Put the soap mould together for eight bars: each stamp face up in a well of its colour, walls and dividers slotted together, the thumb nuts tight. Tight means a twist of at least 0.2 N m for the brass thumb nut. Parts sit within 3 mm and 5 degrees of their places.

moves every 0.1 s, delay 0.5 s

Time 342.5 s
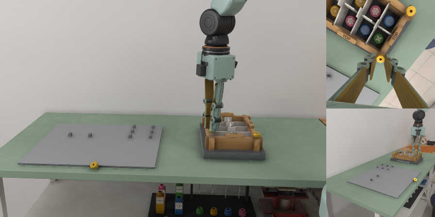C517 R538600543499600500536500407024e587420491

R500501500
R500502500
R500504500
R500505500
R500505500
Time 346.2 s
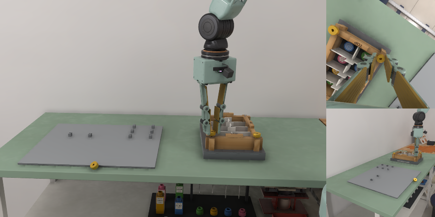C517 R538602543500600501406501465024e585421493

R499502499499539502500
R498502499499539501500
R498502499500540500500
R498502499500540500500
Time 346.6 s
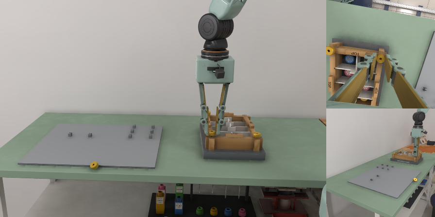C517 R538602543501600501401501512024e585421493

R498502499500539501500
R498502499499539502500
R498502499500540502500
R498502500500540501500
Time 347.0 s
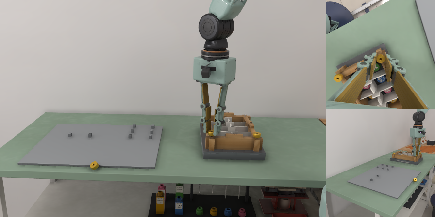C517 R538602543501600500425500567024e585421493

R498502500500539500500
R498502500500539501500
R498502499500538501510
R499502500500526501509
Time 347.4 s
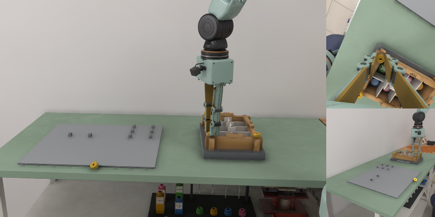C517 R538603543501600500476500597024e584422494

R499502500500510501500
hold
hold
hold
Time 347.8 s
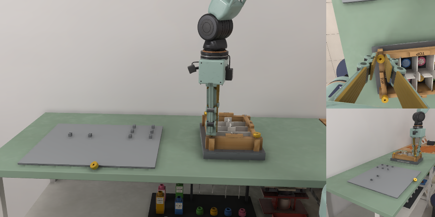C517 R538603543501600500536499593024e584422494

hold
hold
R500500500500483500500
R500500500500466500500
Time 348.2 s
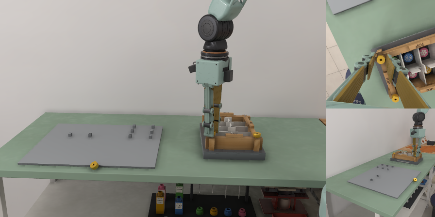C517 R538603543500600500550500586034e584422494

R499500500500461500500
R499500500500461500500
R500500500500460500500
R501500500500460500500
R500500500500461500500
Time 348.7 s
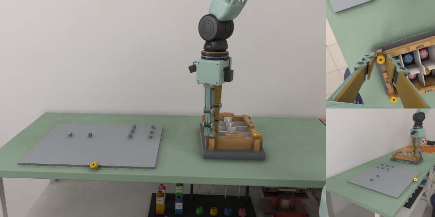C517 R538603543500600500541500591034e584422494

R500500500500461500500
R500500500500461500500
R500500500500461500500
R500500500500461500500
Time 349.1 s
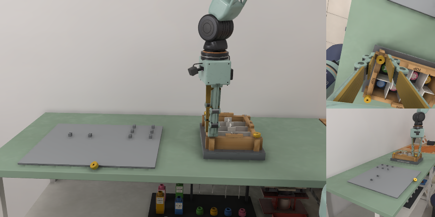C517 R538603543500600500482500598034e584422494

R500500500500461500500
R500500500500461500500
R500500500500460500500
R500500500500460500500
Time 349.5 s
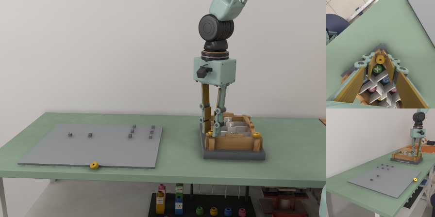C517 R538603543500600500429500570034e584422494

R500501501500461500500
R500501501500461500500
R500500500500461500500
R500499500501461500500
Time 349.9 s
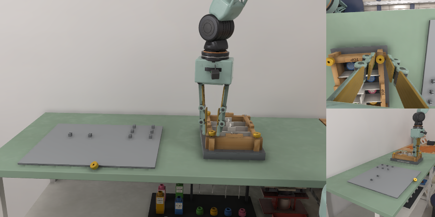C517 R538603543500600500402500517034e584422494

R500500500501461500500
R500500500500461500500
R500500500500460500500
R500500500500461500500
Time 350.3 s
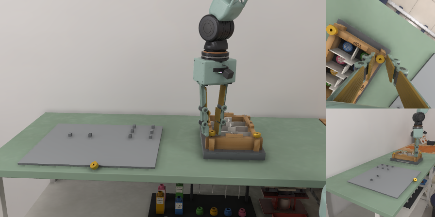C517 R538603543500600500409499458034e584422494

R500500500500461500500
R500501500500461500500
R500500500500461500500
R500500500500461500500
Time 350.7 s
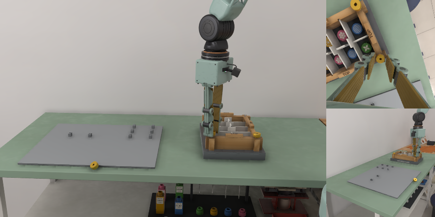C517 R538603543499600500450500414034e584422494

R500500500500460500500
R500500500500460500500
R500500500500461500500
R500500500501461500500
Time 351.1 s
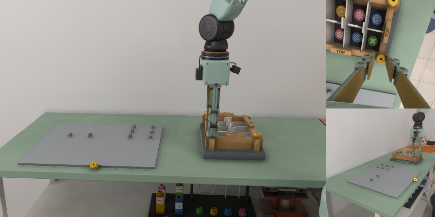C517 R538603543499600500508500400034e584422494

R500501500501461500500
R500500500500461500500
R500500501500461500500
R500500500500461500500
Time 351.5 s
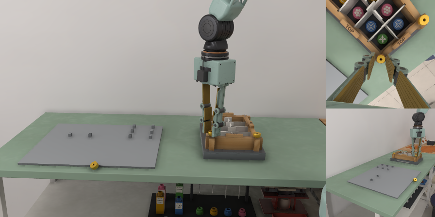C517 R538603543500600499564500423034e584422494

R500500500500461500500
R500500500500461500500
R500500500500466500500
R500500500500481500500
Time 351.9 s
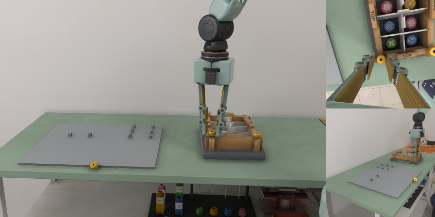C517 R538603543500600500596500473034e584422494

hold
R500500500500500500500
R500500500500500500466
hold
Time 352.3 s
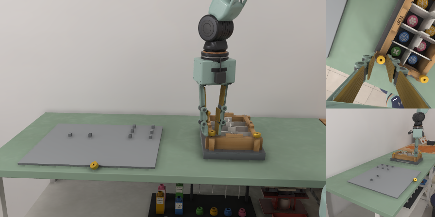C517 R538603543500600500594500533034e584422494

hold
hold
hold
hold
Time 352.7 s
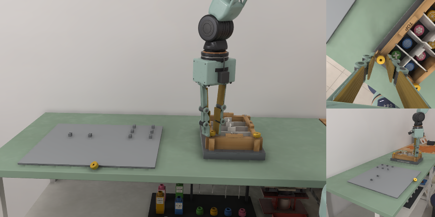C517 R538603543500600500587500549034e584422494

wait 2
R499500500500517500500
R499500500500534500500
R499500500500540500500
R499500500500540500500
R499500500500540500500
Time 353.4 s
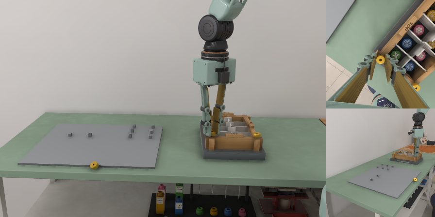C517 R538603543500600500587500549024e584422494

R499500500500540500500
R499500500500541500500
R498500500500541500500
R498500500500540500500
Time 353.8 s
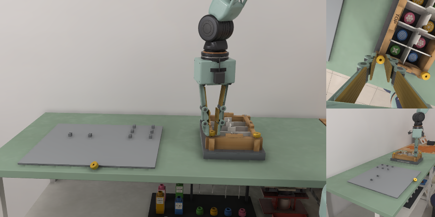C517 R538603543500600500599500510024e584422494

R498500500500540501500
R498500500500540501500
R498500500500540501500
R498500500500540500500
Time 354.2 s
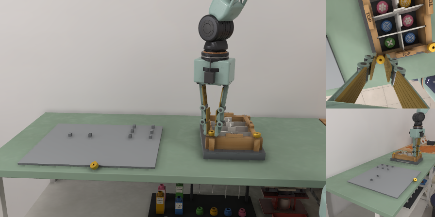C517 R538603543500600500587500451024e584422494

R498500501500540501500
R498500501500540501500
R498500501500541501500
R498500501500541501500
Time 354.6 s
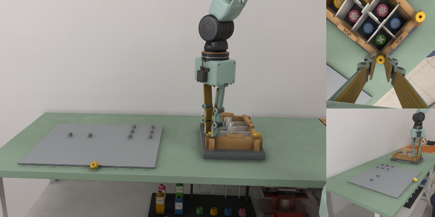C517 R538603543500600500544500410024e584422494

R498500501501540501500
R498500501501540500500
R498500501500540500500
R498500501500540501500
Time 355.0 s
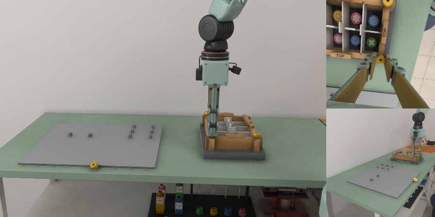C517 R538604543500600500485500401024e584422494

R498500501501540501500
R498500502501540501500
R498500502500540501500
R499500502500540501500
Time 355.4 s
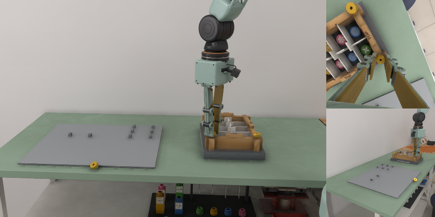C517 R538604543500600500431501428024e584422494

R499500502501540500500
R499500502501541500500
R499500501500541501500
R499500501500540501500
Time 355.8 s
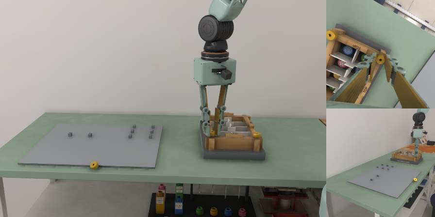C517 R538604543501600500402501480024e584422494

R499500501501540500500
R499500501501540499500
R499500501500540501500
R499500501500540502500
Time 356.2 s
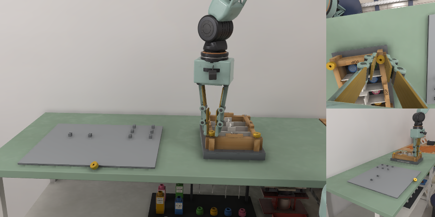C517 R538604543501600500409501541024e584422494

R500500501501540500500
R500500501500540499500
R500501501500540500500
R499501501500540501500
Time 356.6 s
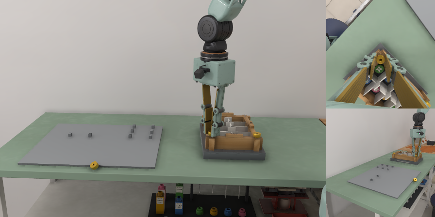C517 R538604543501600501448500586024e583422494

R499501501501535501510
R500500501501520500509
hold
R499501500500500500500
